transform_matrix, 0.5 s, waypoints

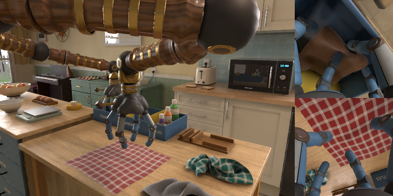R 477 -252 108, 0 0 -100, 96 28 0, 44, tips 0 -47 179, 85 0 179, 0 17 179, -69 0 179. L 841 216 44, 0 1 -100, -1 100 1, 24, tips 0 25 180, 83 0 179, 0 -19 179, -82 0 179. Base. Camera -69 -758 437, 77 60 -23, 62 -79 0
right matrix: -0.275 0.961 0.003 0.477 0.961 0.275 0.001 -0.252 0.000 0.003 -1.000 0.108; gripper: 0.044; thumb: 0.000 -0.047 0.179; index: 0.085 0.000 0.179; middle: 0.000 0.017 0.179; ring: -0.069 0.000 0.179
left matrix: -1.000 -0.015 -0.001 0.841 -0.015 1.000 0.007 0.216 0.001 0.007 -1.000 0.044; gripper: 0.024; thumb: 0.000 0.025 0.180; index: 0.083 0.000 0.179; middle: 0.000 -0.019 0.179; ring: -0.082 0.000 0.179
base: 0.000 0.000 0.000

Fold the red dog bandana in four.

right matrix: -0.289 0.957 -0.004 0.477 0.957 0.289 -0.001 -0.252 0.000 -0.004 -1.000 0.108; gripper: 0.045; ring: -0.070 0.000 0.179
left matrix: -1.000 -0.015 -0.001 0.842 -0.015 1.000 0.003 0.221 0.001 0.003 -1.000 0.055; thumb: 0.000 0.024 0.179; middle: 0.000 -0.019 0.180
